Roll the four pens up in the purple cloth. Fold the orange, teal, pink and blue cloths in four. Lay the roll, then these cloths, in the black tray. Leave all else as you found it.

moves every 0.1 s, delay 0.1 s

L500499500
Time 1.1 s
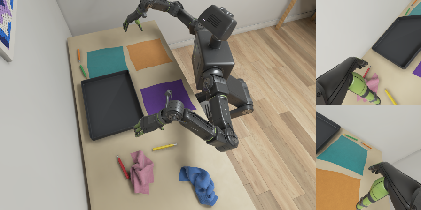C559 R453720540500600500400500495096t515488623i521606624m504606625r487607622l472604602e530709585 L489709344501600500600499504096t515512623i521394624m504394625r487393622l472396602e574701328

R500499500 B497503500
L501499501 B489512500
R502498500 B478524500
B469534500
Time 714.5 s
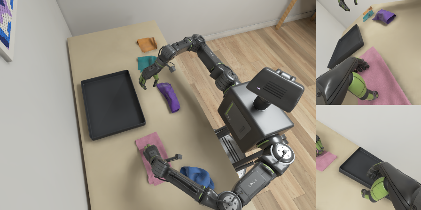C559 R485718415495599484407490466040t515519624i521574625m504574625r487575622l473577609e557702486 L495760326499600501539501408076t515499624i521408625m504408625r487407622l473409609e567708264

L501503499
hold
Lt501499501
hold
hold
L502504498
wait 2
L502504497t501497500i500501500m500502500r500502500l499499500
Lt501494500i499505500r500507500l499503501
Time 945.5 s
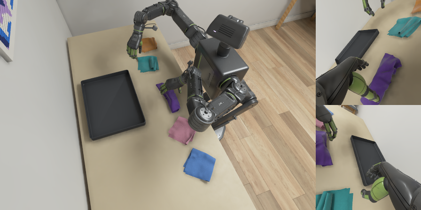C559 R464721481500600500458500409041t515519624i521575625m504575625r488576622l472578609e518690561 L520741423500600500600500490094t515508624i521398626m504399626r487399622l472400604e544680344

L499506505500482500500t500502499i500498499m500498499r500497500l500498499e483495525
L499506504500482499500i500498499e484498525
L500506504500482499500i500497499m500498500e485499524
L500505504500485500500
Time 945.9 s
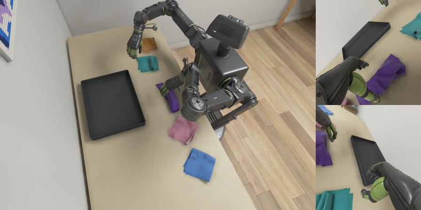C559 R464721481500600500458500409041t515519624i521575625m504575625r488576622l472578609e518690561 L519744425500600500598500518096t515509624i521400626m504397625r487396622l472397603e536678355

L500503503500490500500t500501500
L500501501500495500500
hold
hold
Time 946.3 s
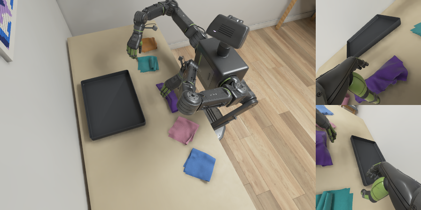C559 R464721481500600500458500409041t515519624i521575625m504575625r488576622l472578609e518690561 L518746427500600500594500534096t515511623i521398625m503395626r487395622l472397603e533678362

hold
hold
L501503500m501501500
L501508500t500499501i500499500r500501500l500501500
L501514500500502500500
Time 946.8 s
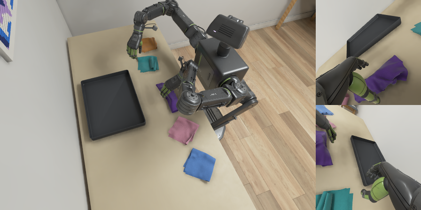C559 R464721481500600500458500409041t515519624i521575625m504575625r488576622l472578609e518690561 L518748427500600500594500534096t515511623i521397625m504396626r487396622l472398603e532679362

L501517500500502501500t500497501m500499500l500501500
L502519500500502501500t500498501i500501500m500501500r500501500
L502519500
L501515500
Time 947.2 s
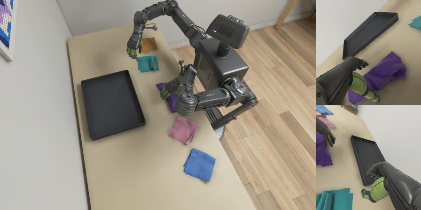C559 R464721481500600500458500409041t515519624i521575625m504575625r488576622l472578609e518690561 L519756427500600500595501531096t515508624i521398625m504397625r487397622l472399603e530685363

L501510499
L501507499
L501506500
L500504500
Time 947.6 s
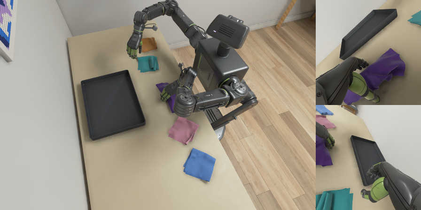C559 R464721481500600500458500409041t515519624i521575625m504575625r488576622l472578609e518690561 L519760427499600500595501531096t515508624i521398625m504397625r487397622l472399603e529687364

L500503499
L501501499
hold
Lm499501500
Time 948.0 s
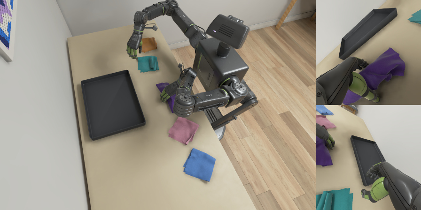C559 R464721481500600500458500409041t515519624i521575625m504575625r488576622l472578609e518690561 L518761427499600500595501531096t515508624i521398625m505397625r487397622l472399603e529688364

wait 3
Lt500499500i500501500r500503500l500501501
L501500499t500495501i500504501m500502500
Lt500489502i500506501m500503500r500504500l500503502
Lt500484503i500509502m500505501
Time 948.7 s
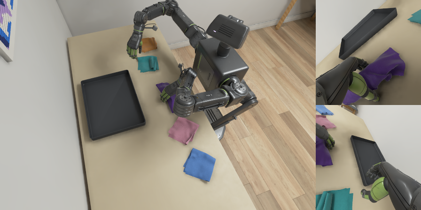C559 R464721481500600500458500409041t515519624i521575625m504575625r488576622l472578609e518690561 L518761427499600500595501531089t515504625i521402626m504398625r487400622l472400604e529688364

Lt500483502i500508501m500506501r500504500l500504502
Li500506501r500504500
hold
L500502499t501492500i500502500m500503500r500502500l500502501
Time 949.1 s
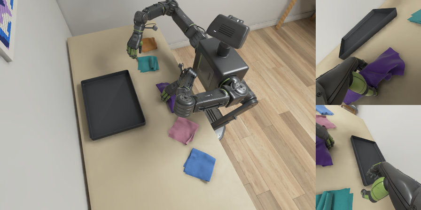C559 R464721481500600500458500409041t515519624i521575625m504575625r488576622l472578609e518690561 L519760427500600500595500531072t515494627i521410627m504403626r487404622l472403606e529688364

Lt501492500i500502500
Lr500501500
Li500502500m500502500r500502500l500502501
Lt501493500m500502500
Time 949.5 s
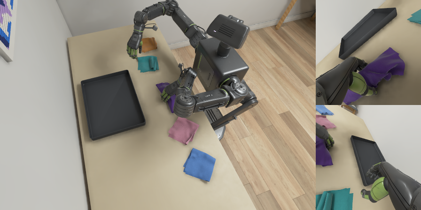C559 R464721481500600500458500409041t515519624i521575625m504575625r488576622l472578609e518690561 L519760427500600500595500531068t515491627i521411627m504405626r487406621l472405607e529688364

hold
Lt501493499i500502499m500502500r500501500
Lr500502500l500501500
Lt501493499i500502500m500502500
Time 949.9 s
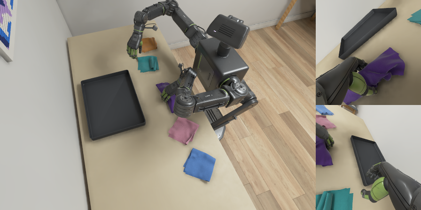C559 R464721481500600500458500409041t515519624i521575625m504575625r488576622l472578609e518690561 L519760427500600500595500531064t515489626i521414626m504406626r487408621l472407608e529688364

Lt500491499i500504500m500505500r500505500l500504501
Lt500491498i500505499m500506499r500505500l500504501
Lt500490498i500507499m500507499r500506500l500505501
Lt501488497i500509498m500509499r500509500l500509501
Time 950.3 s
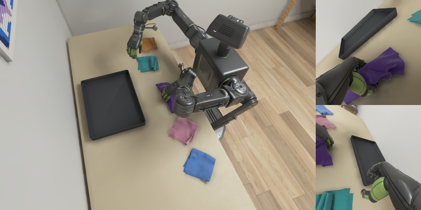C559 R464721481500600500458500409041t515519624i521575625m504575625r488576622l472578609e518690561 L519761427500600500595500531054t515483625i521417626m504411625r487413621l472411609e529688364

Lt501488498i500511499m500510500r500510500l500510500
Lt500493499i500509499m500508500r500509500l500509500
Lt500498500i500506500m500506500r500508500l500507500
Lt499502500m500504500r500506500l500505500
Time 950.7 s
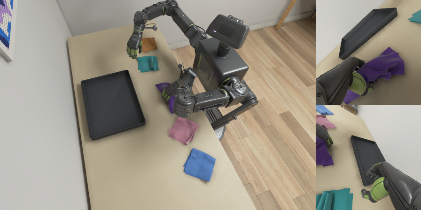C559 R464721481500600500458500409041t515519624i521575625m504575625r488576622l472578609e518690561 L518761427499600500595501531034t516472623i521426625m504422625r487423622l472422609e529688364

Lt500504501i500501500m500502500r500502500l500502500
Lt499508501i500498500m500499500r500497500l500497500
Lt499510501i500496500r500494500l500494500
Lt499510501
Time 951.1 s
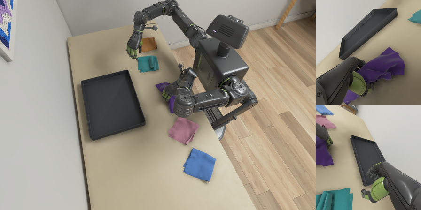C559 R464721481500600500458500409041t515519624i521575625m504575625r488576622l472578609e518690561 L518761427499600500595501531038t515477623i521425625m504423625r487424622l472422609e529688364

Lt500510501i500496501m500499501
Lt500506501i500500501m500502501r500501500l500502500
Lt500498500i500501500m500500501r500505500l500505500
Lt500490499i500504499m500501499
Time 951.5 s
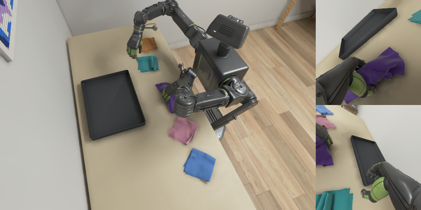C559 R464721481500600500458500409041t515519624i521575625m504575625r488576622l472578609e518690561 L518761427499600500595501531046t515484624i521423626m504423625r487423622l472422609e529688364

Lt501484498i500506499m500502499
Lt501484497i500506499m500503499
Lt501485497i500507499m500504500r500502500l500502500
Li500507499m500504500r500503500l500503500
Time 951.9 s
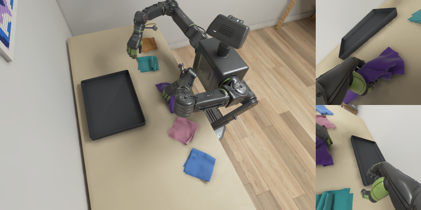C559 R464721481500600500458500409041t515519624i521575625m504575625r488576622l472578609e518690561 L519761427499600500595501531030t515471623i521427625m504426624r487427622l472425609e529688364

Lt501491498r500503500l500503500
Lt501489498i500508499m500504500r500503500l500503500
Lt501488497i500508499r500503500
Li500508499m500504499r500504500l500502500
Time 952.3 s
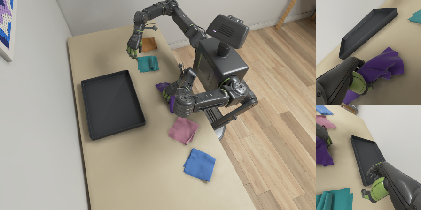C559 R464721481500600500458500409041t515519624i521575625m504575625r488576622l472578609e518690561 L518761427499600500595501531022t516466622i521431624m504429624r487429622l472428609e529688364

Lt500493498i500506499m500504499r500504500l500503500
Lt500497500i500504500m500503500r500504500l500504500
Lt500499500i500503500
Lt499502501i500501500r500502500l500503500
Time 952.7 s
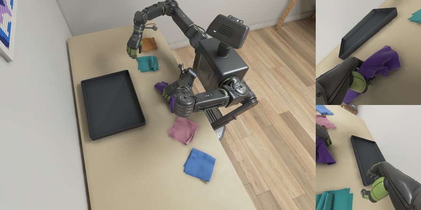C559 R464721481500600500458500409041t515519624i521575625m504575625r488576622l472578609e518690561 L518761427499600500595501531012t516461621i521435624m504432624r487434622l472432609e529688364

Lt499503501r500502500l501503500
Lt499505502i500499501m500500501
Lt499505502
Lr500501500
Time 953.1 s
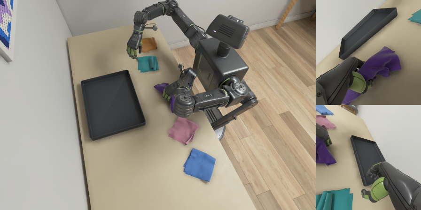C559 R464721481500600500458500409041t515519624i521575625m504575625r488576622l472578609e518690561 L519761427499600500595501531017t515466623i521435625m504433625r487436622l473435609e529688364

Lr500502500l500501500
hold
Lt500502500
Ll500501500
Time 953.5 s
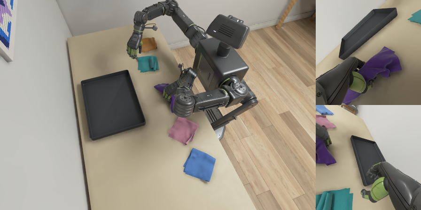C559 R464721481500600500458500409041t515519624i521575625m504575625r488576622l472578609e518690561 L519761427499600500595501531018t515466623i521435625m504433625r487438622l473435609e529688364

Lt500503500
Lt500502501
Li500498500
hold
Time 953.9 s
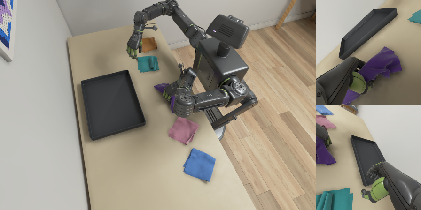C559 R464721481500600500458500409041t515519624i521575625m504575625r488576622l472578609e518690561 L519761427499600500595501531019t515468624i521435625m504433625r487438622l473436609e529688364

hold
hold
hold
Lt500501500i500501500
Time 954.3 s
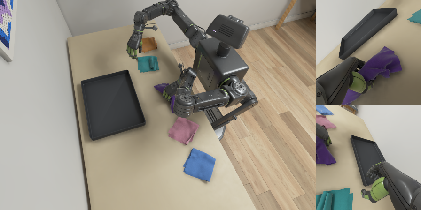C559 R464721481500600500458500409041t515519624i521575625m504575625r488576622l472578609e518690561 L519761427499600500595501531020t515468624i521433625m504432625r487438622l473436609e529688364

Lt500496499i500503500m500502500
Lt500494499i500504500
Lt501489497i500507499m500504499
Lt501486496i499508498m500504499r500501500
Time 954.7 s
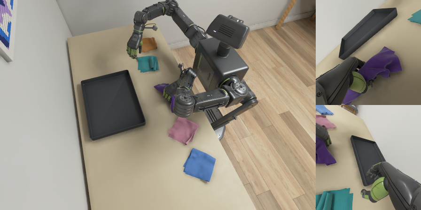C559 R464721481500600500458500409041t515519624i521575625m504575625r488576622l472578609e518690561 L518761427499600500595501531016t515465623i521434625m504434625r487438622l473436609e529688364

Lt501488496i499509498m500504499l500501500
Lr500502500l500502500
Lt500494498m500502500
Li500504499m500502500r500502500l500502500
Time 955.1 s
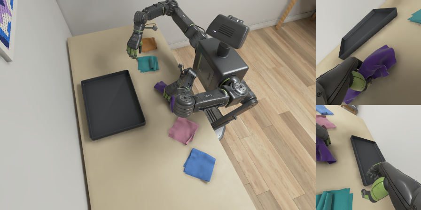C559 R464721481500600500458500409041t515519624i521575625m504575625r488576622l472578609e518690561 L518761427499600500595501531002t516456621i520440624m504438624r487439622l472437609e529688364

Lt501495499i500505499l500502500
Lt501494498r500502500l500502500
Lm500502500l500502500
Lt500493498i500506499r500502500l500502500
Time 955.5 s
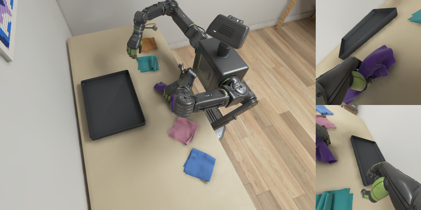C559 R464721481500600500458500409041t515519624i521575625m504575625r488576622l472578609e518690561 L518761427499600500595501531001t516456621i520441624m504440624r487441622l472439609e529688364

hold
Li500506498m500502499l500502500
Lt501492497i500507498r500502500l500503500
hold
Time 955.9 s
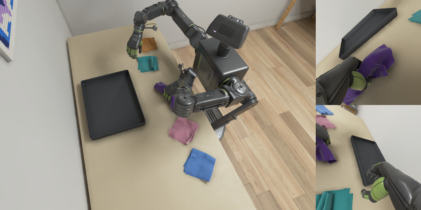C559 R464721481500600500458500409041t515519624i521575625m504575625r488576622l472578609e518690561 L518761427499600500595501531000t516456622i521441624m504441624r487442622l472440610e529688364

hold
L501500500m500502500
L501499500
L501497500
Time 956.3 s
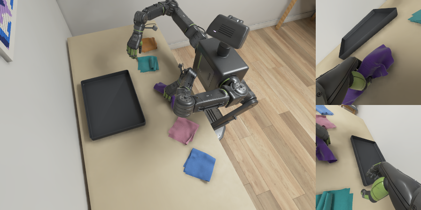C559 R464721481500600500458500409041t515519624i521575625m504575625r488576622l472578609e518690561 L519761427499600500595501531000t516456622i521441625m504441624r487444622l472441610e529688364

L500495499m500502499
L500492499
L500490499e502492499
L500489499e503490499
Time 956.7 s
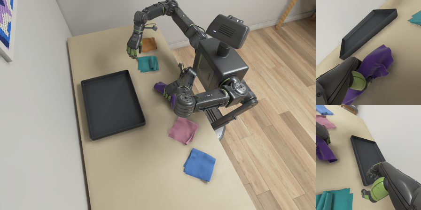C559 R464721481500600500458500409041t515519624i521575625m504575625r488576622l472578609e518690561 L518759427500600500595501531000t517456622i521441625m504442624r487444622l472441610e529687364

L500487499e504489499
L500486500
L500485499
L500486499
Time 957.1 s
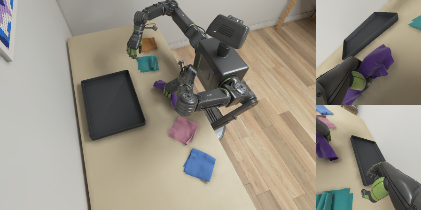C559 R464721481500600500458500409041t515519624i521575625m504575625r488576622l472578609e518690561 L518754427499600500595501531000t517456622i521441625m504442624r487444622l472441610e531683363

L500489499
L500492499
L500495499
hold
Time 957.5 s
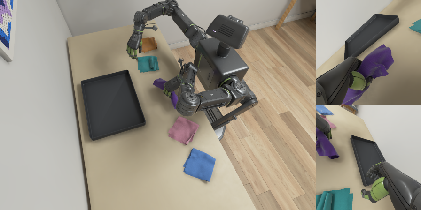C559 R464721481500600500458500409041t515519624i521575625m504575625r488576622l472578609e518690561 L518750427499600500595501531000t517456622i521441625m504442624r487444622l472441610e532680362

hold
hold
hold
L499494498500501500500
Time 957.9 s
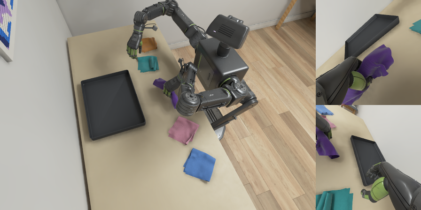C559 R464721481500600500458500409041t515519624i521575625m504575625r488576622l472578609e518690561 L517749427499600500595501531000t517456622i521441625m504442624r487444622l472441610e532680361

L495489495500503500500
L491483492500504500500
L489480489500504500500
L486480487501506500500
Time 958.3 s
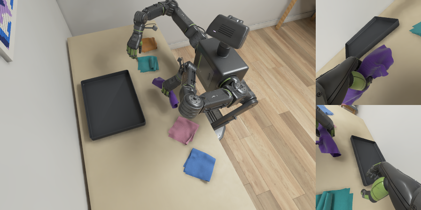C559 R464721481500600500458500409041t515519624i521575625m504575625r488576622l472578609e518690561 L514744424500600500596500527000t517456622i521441625m504442624r487444622l472441610e535679358

L484484484501507500500
L483489482500508501500t500491497
L482494481500509501500e517503477
L482496479500510500500
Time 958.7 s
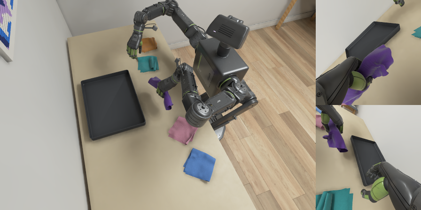C559 R464721481500600500458500409041t515519624i521575625m504575625r488576622l472578609e518690561 L506739417500600500599500514000t516456622i521441625m504442624r487444622l472441610e544679345

L482496478500511501500i500508498r500501500
L484497478500511501500
L484497478500511500500l501502499
L484497478500511500500m500502499
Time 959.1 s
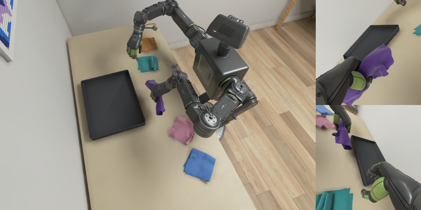C559 R464721481500600500458500409041t515519624i521575625m504575625r488576622l472578609e518690561 L499738409500600500600500500000t516456622i521441625m504442624r487444622l472441610e550682337

L485497478500512501500
L486498477500512501500
L486498477500512501500m500502500
L486498477500512501500
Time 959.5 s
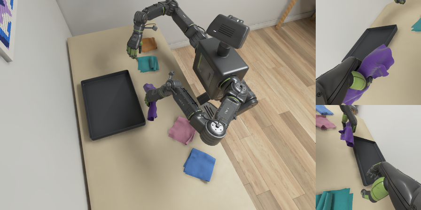C559 R464721481500600500458500409041t515519624i521575625m504575625r488576622l472578609e518690561 L492737400500600501598500482000t517456622i521441625m504442624r487445622l472442609e557686330

L486498476499512501500t500490496e511506492
L487498476499513501500i499508497e509505494
L487498477500513500500e507506495
L487499476500513500500e504509496
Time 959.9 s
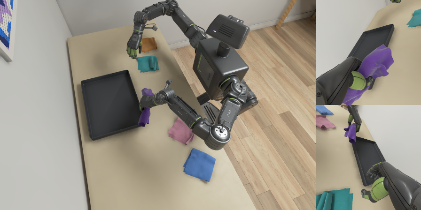C559 R464721481500600500458500409041t515519624i521575625m504575625r488576622l472578609e518690561 L485737390500600500593500464000t517456622i521441625m504443624r487445622l472442609e562689327

L488499477500513501500r500501500e501508498
L490498481500510501500
L494498487500507501500
L498499493499504501500
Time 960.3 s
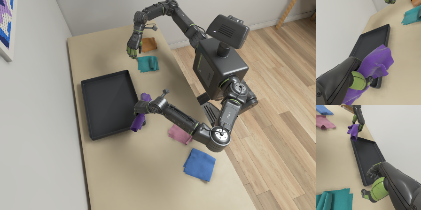C559 R464721481500600500458500409041t515519624i521575625m504575625r488576622l472578609e518690561 L480737381500600501586501449000t516456622i521441625m504442624r487445622l472442609e563693325

L500499497
hold
L501498501500500500500
hold
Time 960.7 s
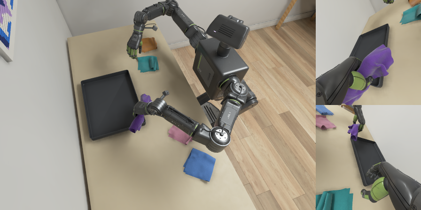C559 R464721481500600500458500409041t515519624i521575625m504575625r488576622l472578609e518690561 L479737380499600500585501447000t516456622i521441625m504442624r487445622l472442609e563693325

L501499500
B500499499
B500498498
B501496497
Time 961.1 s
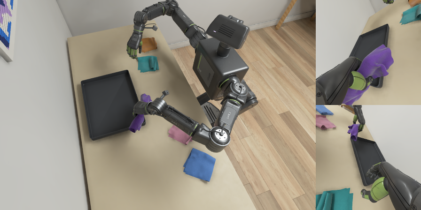C559 R464721481500600500458500409041t515519624i521575625m504575625r488576622l472578609e518690562 L479737381499600500585501447000t516456622i521441625m504442624r487445622l472442609e562693325

B501494496
B501493494
B501492493
B502492493
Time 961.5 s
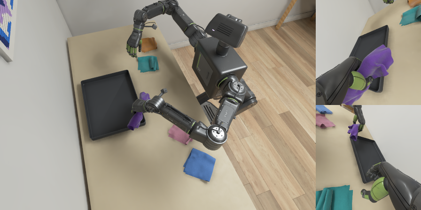C559 R463721485500600500456500410041t515519624i521575625m504575625r488576622l472578609e518690564 L476737385499600500584501445000t516456622i521441625m504442624r487445622l472442609e560693328

B502491493
B502490492
B502490492
B502490492
